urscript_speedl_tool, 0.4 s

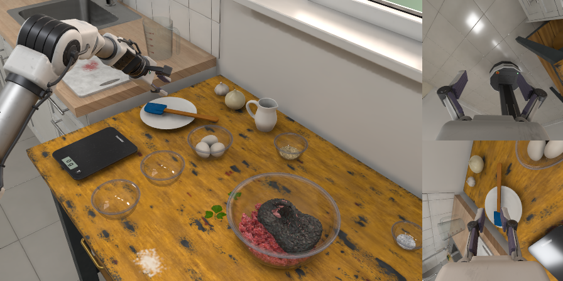R -144 668 1124, 44 74 50, -22 63 -75, 32. L -877 688 1142, 0 100 0, 99 0 -12, 96. Camera 855, 0 62 79, 100 0 0

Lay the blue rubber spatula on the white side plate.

speedl(in_tool([0.007, -0.010, -0.050, 0.00, 0.00, 0.00]), a=5) # right
rq_move(170) # right
speedl(in_tool([0.000, 0.000, 0.000, 0.00, 0.00, 0.00]), a=5) # left
rq_move(0) # left
